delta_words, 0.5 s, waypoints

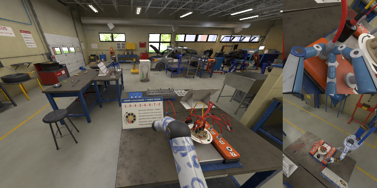R 303 633 651, 76 39 53, 55 7 -83, 9, tips 0 -18 146, 7 7 142, -3 9 141. Base. Camera 752, 0 46 89, 100 0 0

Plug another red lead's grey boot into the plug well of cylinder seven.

R down 1 away 1 tipnear 1 tipleft 1 open 6t500496500i503501501m496502501 B500500500
